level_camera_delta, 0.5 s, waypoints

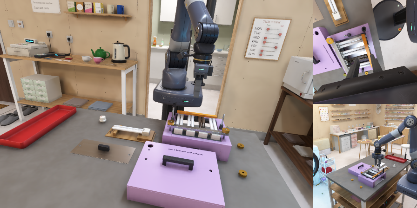R 176 226 671, -1 100 0, 19 0 98, 34. Base. Camera 1290, 2 39 92, 100 -6 0

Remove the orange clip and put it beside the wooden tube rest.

R519501508500500499500 B500500500
